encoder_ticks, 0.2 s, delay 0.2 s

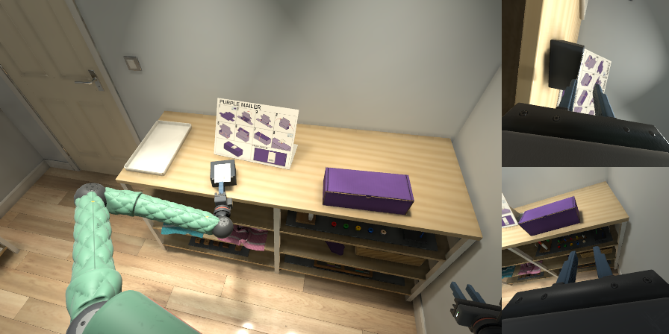R joints 102 110 -103 132 -111 31 20, 585 -573 1027, 86 19 -47, 20 -98 -2, 30. L joints 79 55 -108 126 -17 -103 18, 742 312 911, 88 48 -1, 1 1 100, 30. Torso joints 606. Base. Camera 96 -190 1902, 60 32 -74, 40 -91 -7
3208,3300,880,3547,783,2400,2281,30,2947,2670,821,3479,1857,875,2257,30,606,0,0,2048

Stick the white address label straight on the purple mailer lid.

3208,3302,879,3547,784,2399,2279,30,2944,2669,820,3415,1847,930,2276,30,607,0,0,2048
